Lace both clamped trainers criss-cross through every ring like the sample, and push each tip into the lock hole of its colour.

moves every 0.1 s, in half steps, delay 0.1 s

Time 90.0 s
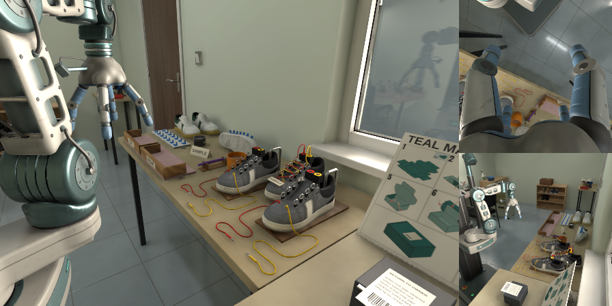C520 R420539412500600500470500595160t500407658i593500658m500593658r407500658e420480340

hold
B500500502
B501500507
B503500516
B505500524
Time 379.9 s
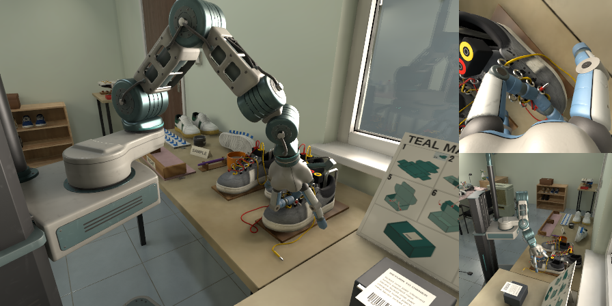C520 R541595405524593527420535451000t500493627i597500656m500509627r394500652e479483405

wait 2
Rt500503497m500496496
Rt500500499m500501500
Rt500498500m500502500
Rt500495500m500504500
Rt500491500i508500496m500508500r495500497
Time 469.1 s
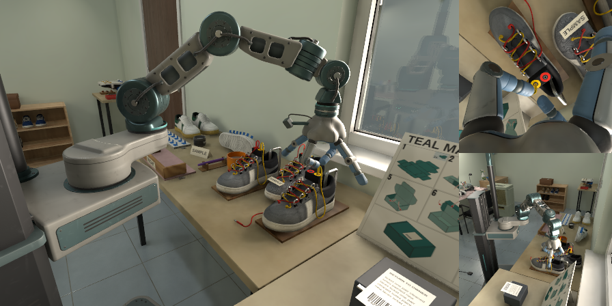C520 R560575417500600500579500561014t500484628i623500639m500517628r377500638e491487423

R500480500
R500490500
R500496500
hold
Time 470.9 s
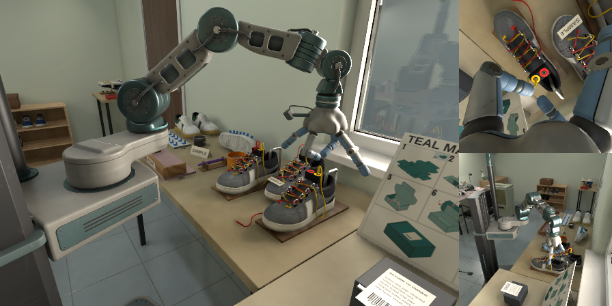C520 R560569417500600500579500561014t500484628i626500636m500517627r374500636e490485423

R443490491
R419488484
R402490480498498501500
R397498480
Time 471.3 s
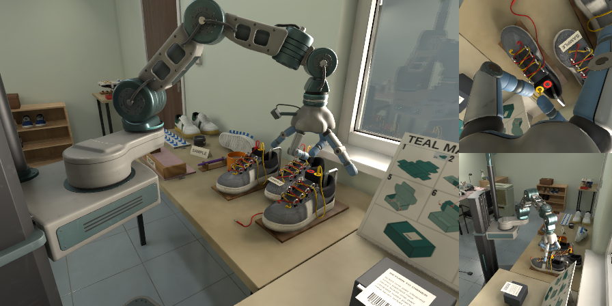C520 R548567415500600500579499561014t500484628i626500636m500517627r374500636e480479424

R404518482
R412540482501498502500
R422560485e459498495
R429574487498498501500e475512495
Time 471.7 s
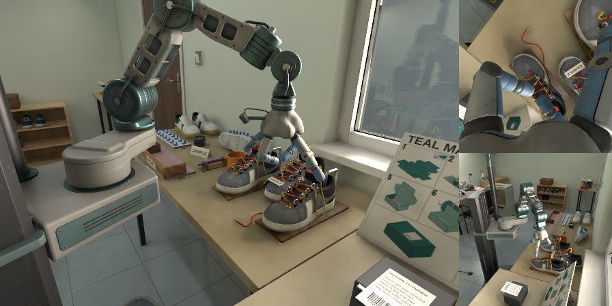C520 R528571411500600500578499563014t500484628i626500636m500517627r374500636e465472424

R433580488
R434580487
R440574488
R448564488
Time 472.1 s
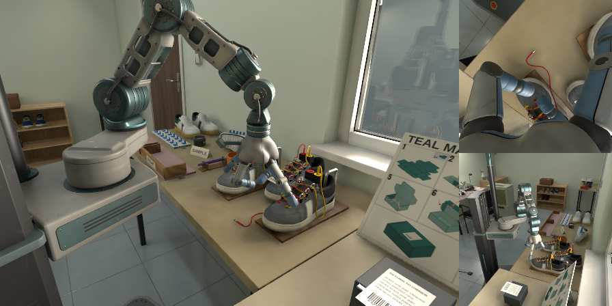C520 R513588408500600500577500563014t500484628i626500636m500517627r374500636e461475422

R462546492500498500500
R476528494
R487512497
R496504501
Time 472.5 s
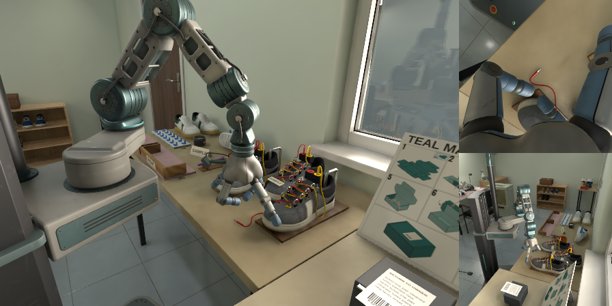C520 R504598406500600500577500564014t500484628i626500636m500517627r374500636e461477420

hold
hold
hold
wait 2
R502516499
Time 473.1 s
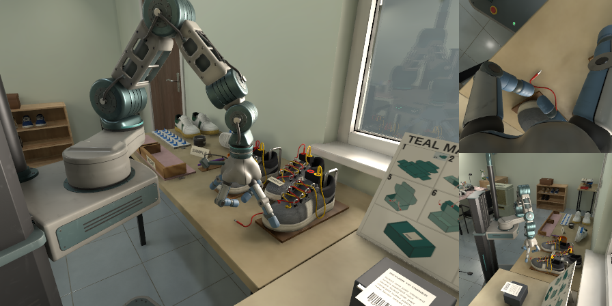C520 R504599406500600500577500564014t500484628i626500636m500517627r374500636e461477420

R503536497500498500500
R502556496500496500500
R503566495500496500500
R502558496
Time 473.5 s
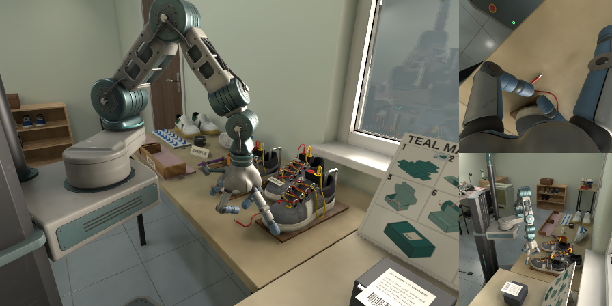C520 R504606406500600500576500565014t500484628i626500636m500517627r374500636e466481418

R502542499
R500526500
R500518500
R500518500
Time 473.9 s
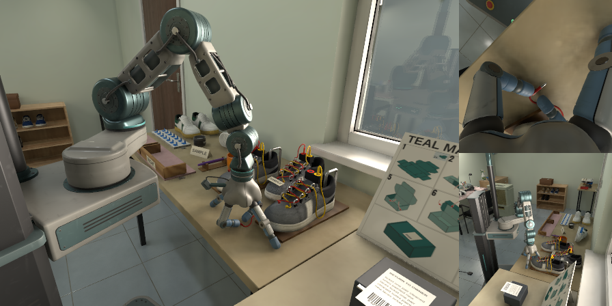C520 R504614405500600500575500566014t500484628i627500635m500517627r372500634e471486416

hold
hold
Ri498500502
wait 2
R498520501
R498522501
R498524501
R497526503
R497526503
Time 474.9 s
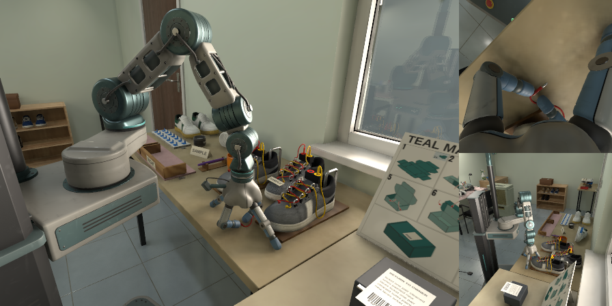C520 R505615405501600500575499566014t500484628i629500633m500517627r371500633e472487416

R497526503i498500502r502500501
hold
Ri498500502r502500502
Ri498500502r502500502
hold
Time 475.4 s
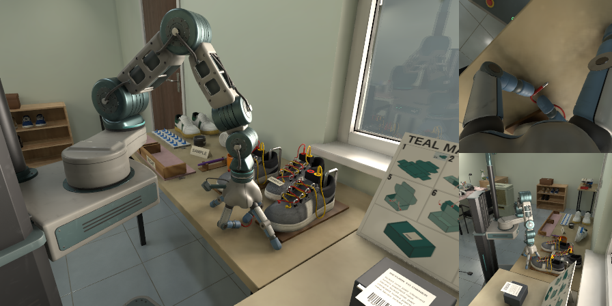C520 R505615405501600500575499566014t500484628i631500631m500517627r372500634e472487416

Rr502500502
hold
hold
R492526506
R491526508
R489524509
R491524508
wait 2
Rt500505499i494500506m500495500r506500506
hold
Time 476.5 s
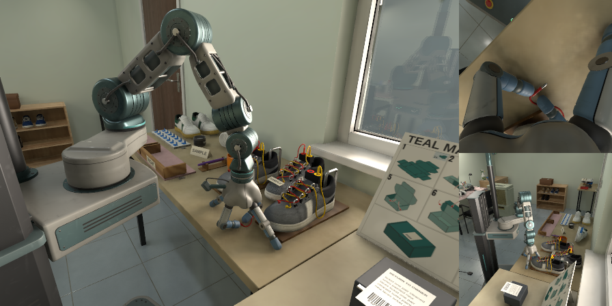C520 R505615405500600500575499566013t500484628i630500632m500516627r370500632e472487416

Rt500505500m500495500
Rt500505500m500495500
Rt500505500m500495500
Rt500505500m500495500
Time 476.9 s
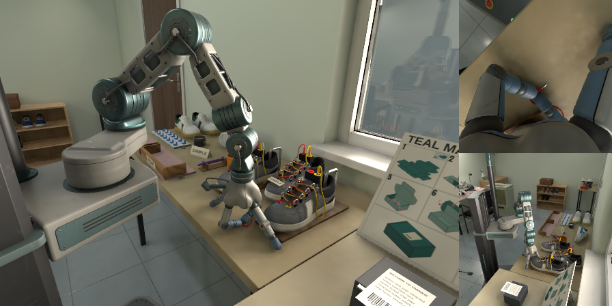C520 R505615405500600500575499566000t500491628i630500632m500510627r370500632e472487416

R492522506t500501499m500498498
R492518506t500501498i493500507m500498497r508500508
R492508506i492500508
R492494506t500503498m500496497
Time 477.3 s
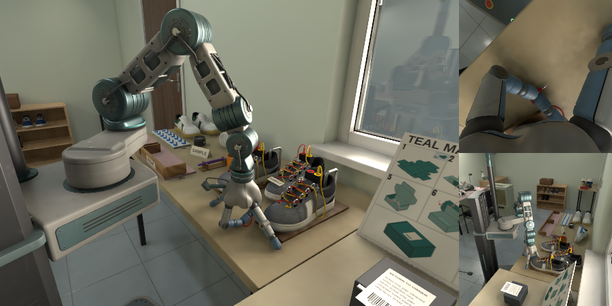C520 R505615405500600500575500566000t500492627i629500633m500509627r370500632e472487416

R494474505
R497454503499504498500i494500506m500495496
R504440502499520498500t500504497i493500506m500494495r506500506e465464514
R513436503500542500500i493500506r507500506e465470514
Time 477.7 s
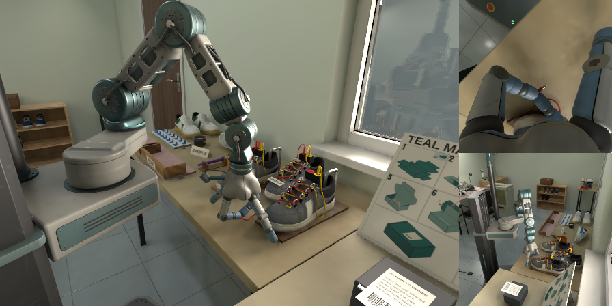C520 R504608406500600500577500563000t500493628i622500640m500509628r377500639e468483417

R519440505498566501500t500504496i493500505m500493494r507500505
R524448506498588501500i493500505r507500505
R528452508500600500500t500505495i494500504m500492493r507500505
R529454507502604499500i493500505r507500505
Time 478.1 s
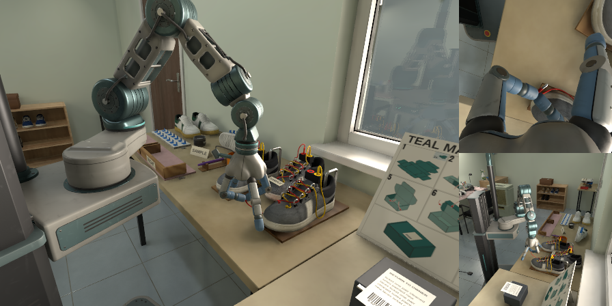C520 R508595407500600499599500515000t500493628i613500647m500509628r385500646e462477421

R529454507500604500500i493500505m500491492r507500505
R528454508501604502500i493500504r507500505
R528454508500604500500t500506494r507500504
R529452507500604500500
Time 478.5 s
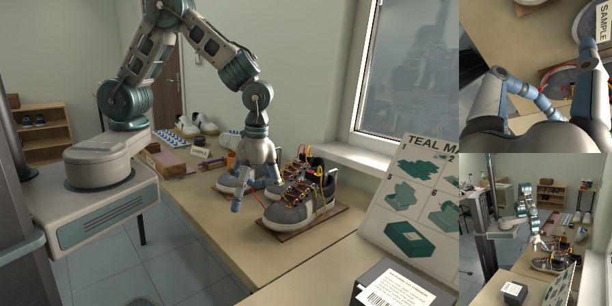C520 R514585409500600500581500441000t500493628i605500652m500508628r393500651e462473423

R531454508500604500500i495500503r504500502
R533456509502602499500i494500503r504500502
R549462511502592499500r505500502
R573470515500578500500
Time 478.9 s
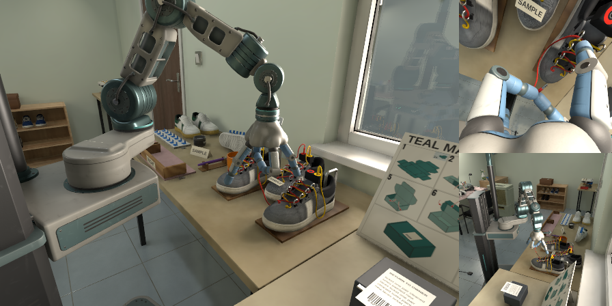C520 R521575411500600500518500402000t500493628i600500655m500508628r399500654e462471424

R596484518500564500500e564534501
R614494524500552500500
R609504531500540500500
R594516531502528499500
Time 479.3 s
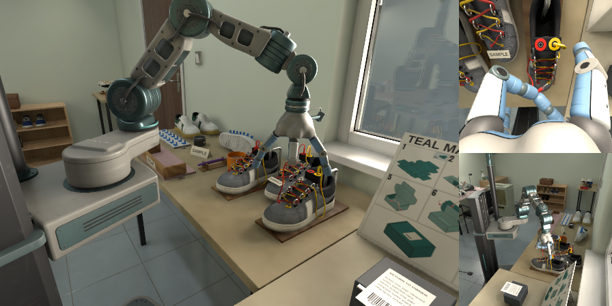C520 R542571415499600500473499404000t500493628i598500656m500508628r402500655e475477425

R568526532500516497500
R543530529500506497500
R522532523
R510528512
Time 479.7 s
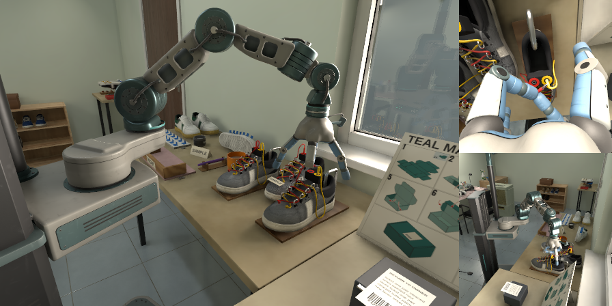C520 R555577422499600500463499407000t500493628i598500656m500508628r402500655e488485426

R504520505
R501512502
R500508500
hold
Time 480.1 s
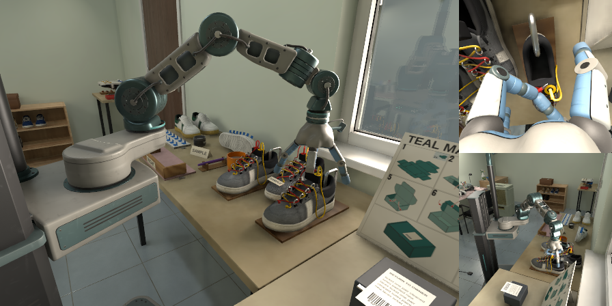C520 R556581423500600500463500407000t500493628i598500656m500508628r402500655e490487426

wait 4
Rt500505495i499500500
Rt500502498m500496497
Rt500499500i501500500m500501500
Rt500497500i501500500m500503500
Rt500495500m500505500
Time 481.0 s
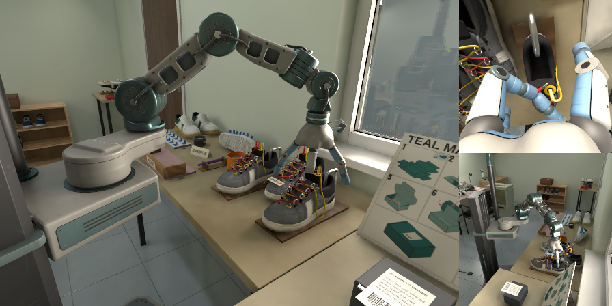C520 R556581423500600500464500407000t500492628i598500656m500509628r402500655e490487426

Rt500493500i510500495m500507500r490500495
Ri515500491m500505500r485500492
Ri518500488r481500489
Ri516500488r484500489
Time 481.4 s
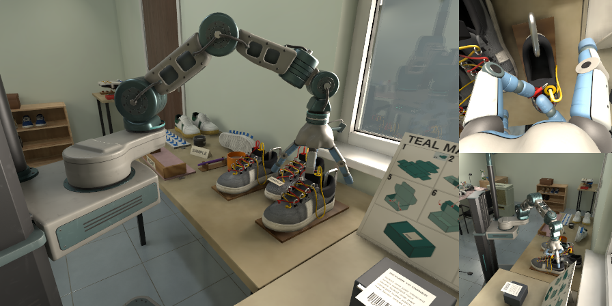C520 R556581423500600500464500407010t500486628i606500652m500515628r395500652e490487426

R500494500499500498500i512500491r488500491
R500488500499500496500r493500493
R500486500496500485500i504500497
R500490500488500471500i502500498
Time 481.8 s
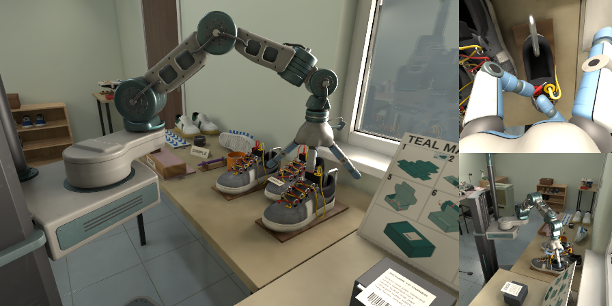C520 R556580422503600499463500407012t500485628i623500639m500516628r378500640e489486426

R501494502483500462500
R501496502482500457500r499500499
R502498499481500456500
R500498497481500456500
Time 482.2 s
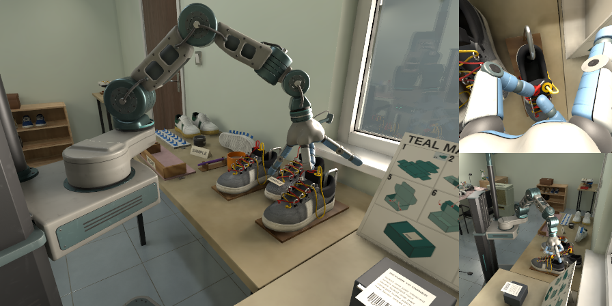C520 R558578422530595489464500407012t500485628i624500638m500516628r377500639e477482432

R502498499481500453500
R503500497483500454500
R502504499485500463500
R500508500488500473500
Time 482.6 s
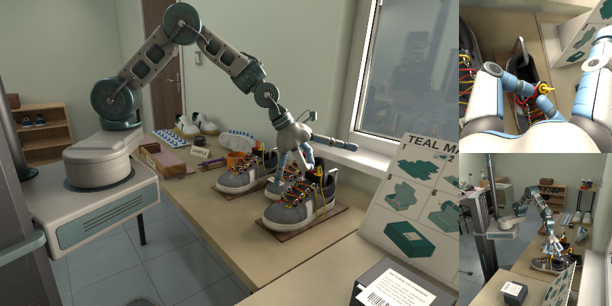C520 R559578421558578478464500407012t500485628i624500638m500516628r376500638e466481436

R501510502493500482500
R500510500
R500508500
hold
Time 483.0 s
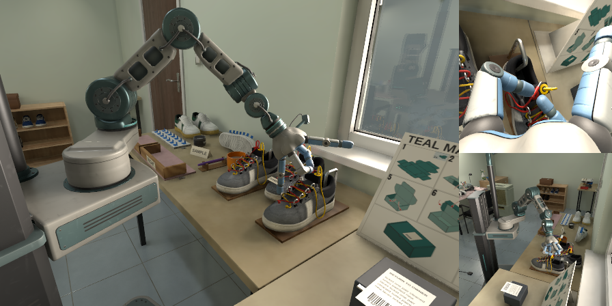C520 R559579421566571475464500407012t500485628i624500638m500516628r376500638e465483439

R500502500
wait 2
R502502499500502500500
R503502497500506500500
Rm500499500
hold
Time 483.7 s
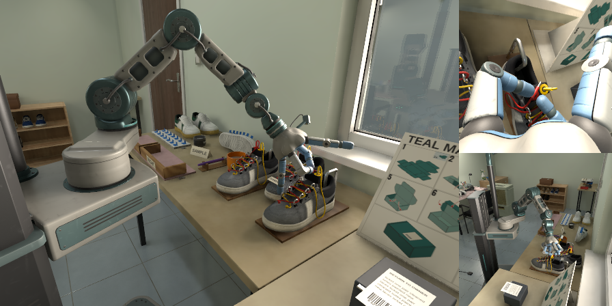C520 R559579421565571473462500408011t500485627i624500638m500515627r376500638e466484439

Rm500500501
hold
Rt500505501m500495501
Rt500505500
Rt500505500m500495500
Rt500505500
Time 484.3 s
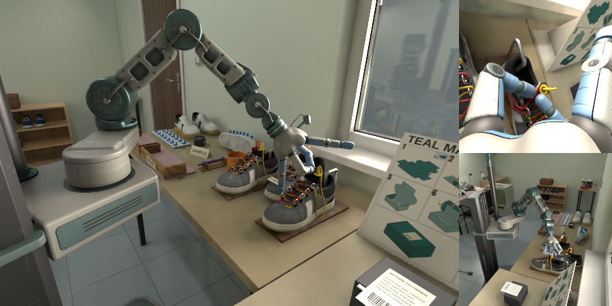C520 R559579421565571473461500408004t500489628i624500638m500512628r376500638e466484439

Rt500503500m500499500
Rt500501499i499500501m500497498r501500500
Rt500502497i496500504m500494496r504500503
Rt500503496i493500506m500493494r507500506
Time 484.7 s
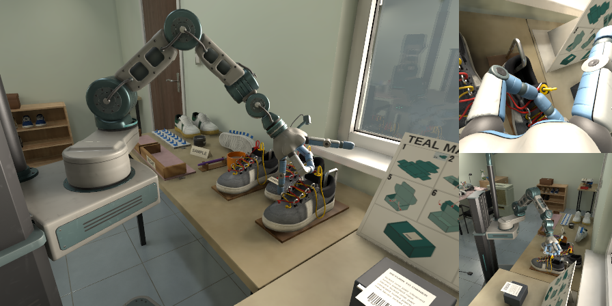C520 R559580421565571473461500408000t500492627i624500638m500510627r377500639e466484439

R501500502i493500506r507500505
R501494502i493500506r507500505
R500486500498498501500t500503498i493500505m500495497r507500505
R497478500498494510500t500501499i493500505m500497498r507500505
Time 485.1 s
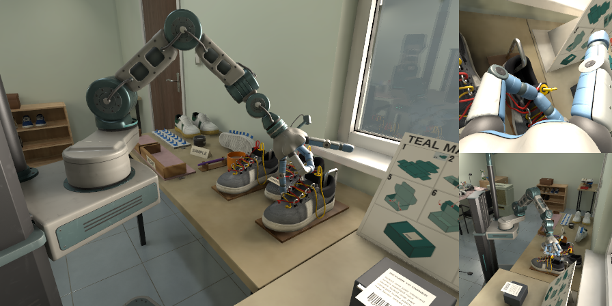C520 R560579421565571473461500408000t500492627i617500645m500509627r384500645e466484439

R494474500497488518500r506500504e491482489
R493476501494478534500t500502498i495500503r507500504e496484485
R488480502493468548500i495500503m500496497r507500504e513482481
R488482502494460552500t500503497i495500503m500496496e525484479
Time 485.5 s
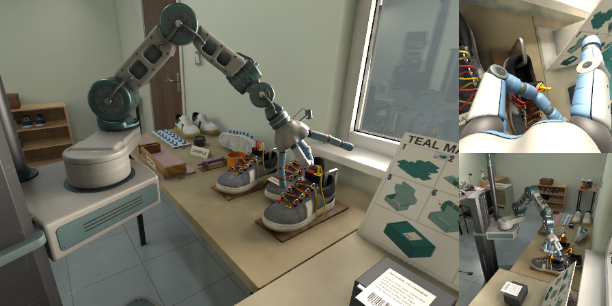C520 R558575421557579476471493405000t500491627i610500650m500509627r392500650e464480437

R488484502497456552500i494500503m500495495r505500503
R487484500500452550500t500504497i495500503m500494495r505500503
R490488501500448544500t500504496i495500502m500494494r505500503
R499492498494434534500i496500502r504500502
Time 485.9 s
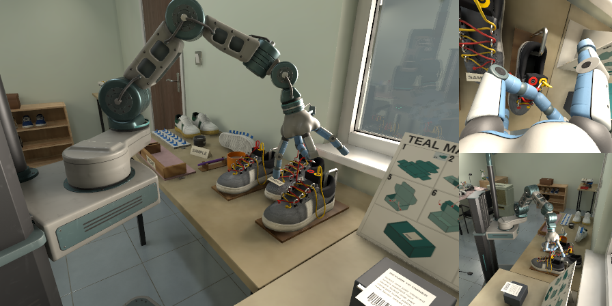C520 R554572422530594487507485401000t500491627i603500653m500508627r398500653e470478433

R506494498487422522500m500493494
R510496497485414513500i497500501r502500501
R510498497483410511500
R512498495484408509500
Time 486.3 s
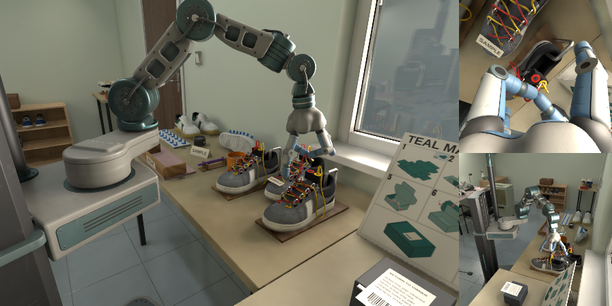C520 R555570422518598492560482422000t500491627i599500655m500508627r402500655e477478430

R512498495484410509500
R510496497482410507500
R512498495481408508500
R512498498481410508500
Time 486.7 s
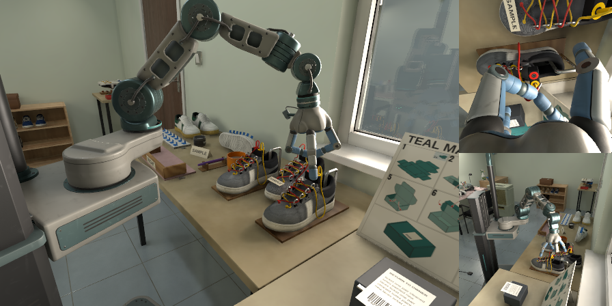C520 R557570421518598491596481479000t500491627i597500655m500508627r403500656e479478430

R512500498480414507500e504502505
R506502500473426496500e481500518
R501504504469438484500
R496504508464448476500
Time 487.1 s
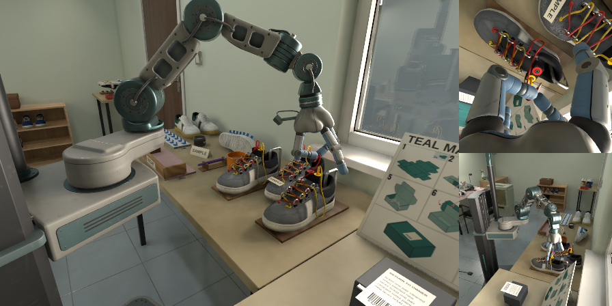C520 R560570420521597487590486542000t500491627i597500655m500508627r403500656e479478431

R495506507460456471500
R495506507456460469500
R494506508454462470500
R492510506458468478500
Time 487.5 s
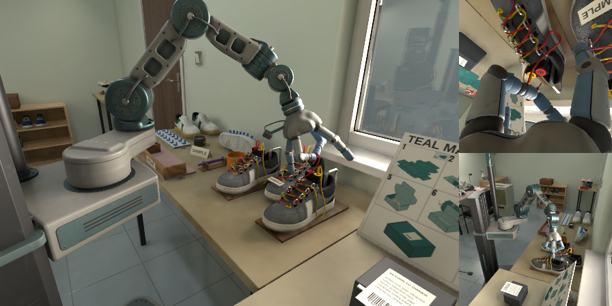C520 R560571421546585473566488574000t500491627i597500655m500508627r403500656e470477438

R493510501467478483500
R493510498481490490500
R493508498493496495500t500504497m500494495
R496504498t500502498i499500501m500496496
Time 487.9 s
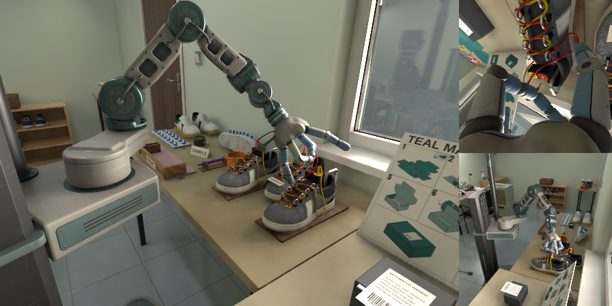C520 R559572422561570464551500586000t500491627i597500655m500508627r403500656e467479443

Rt500502499i501500500m500497497r499500499
Ri503500499r497500499
Ri504500498r496500498
hold
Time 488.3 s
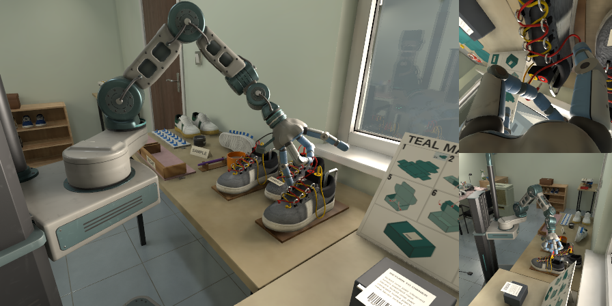C520 R558573421562570464550500586000t500491627i598500656m500508627r402500656e467479443

hold
R499504498
R497506497
R499506498
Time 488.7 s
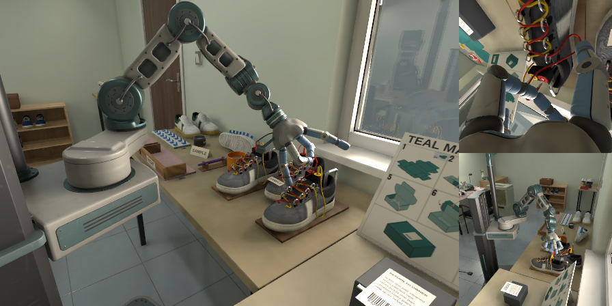C520 R558573421562570464551500586000t500491628i601500654m500509627r399500654e467479443

R499506498
R500508500
R500506500
R500504500
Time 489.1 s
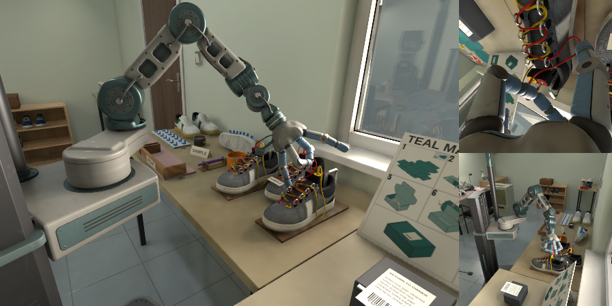C520 R558575421562570464551500586000t500491628i601500654m500509627r399500654e468480443

R500502500
R500502500
hold
hold
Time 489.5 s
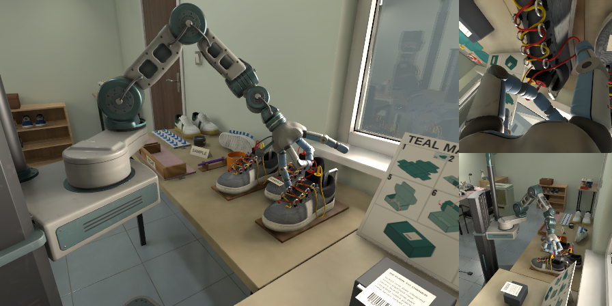C520 R558575421562570464551500586000t500491628i601500654m500508627r399500654e468480443

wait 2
Rt500503497i502500499m500495496r498500499
Rt500505495i501500500m500492493r499500500
Ri499500501r501500501
Ri496500502r503500502
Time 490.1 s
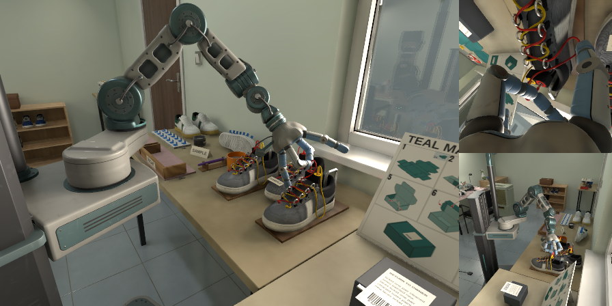C520 R558575421562570464551500586000t500491628i602500653m500508627r398500653e468480443

Ri497500501r504500502
Ri498500501
Ri498500501
hold
R500502500
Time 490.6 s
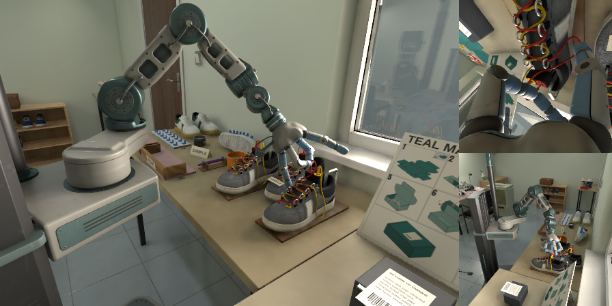C520 R558575421562570464551500586000t500491627i599500655m500508627r401500656e468480443

R501504502
hold
R500504500t500506495m500491492r501500500
R500506500t500507494m500490490
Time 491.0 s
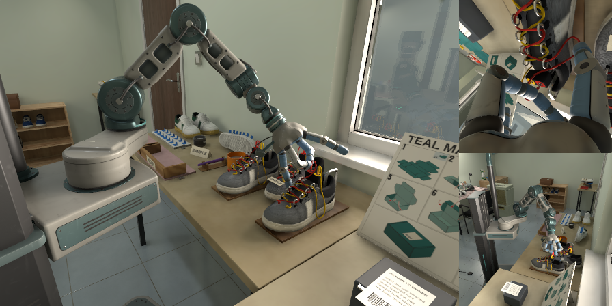C520 R558576421562570464551500586000t500492627i598500656m500508627r402500656e468480443

R498506501t500508492m500488488
R500506500t500507493i499500500m500489489r501500500
R500506500m500488488
R500506500t500508492m500487486
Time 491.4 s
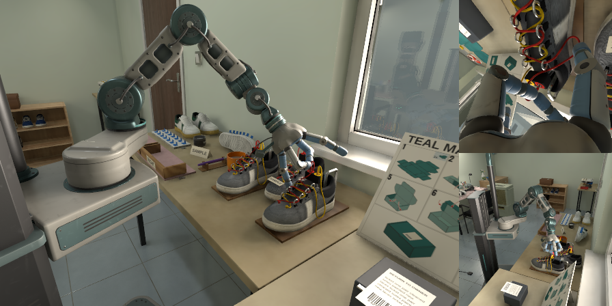C520 R558576421562570464551500586000t500492627i597500656m500508627r403500656e468480443

Rt500509491m500485484
R498506501t500510490m500484483r499500500
hold
hold
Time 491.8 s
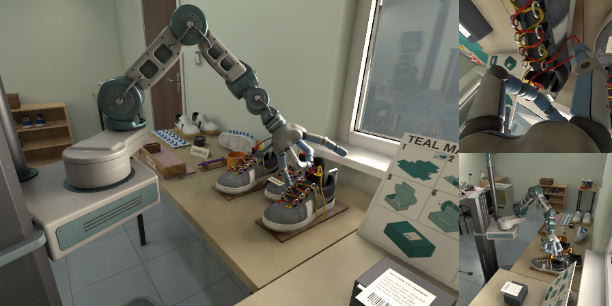C520 R558577421562570464551500586000t500492627i597500656m500508627r403500656e469481443

R500504500502500506500t500508492m500487487
R500504500506500513500t500503498m500495496
R500502500512500521500t500499500m500501500
R500502500516500528500t500496500m500504500
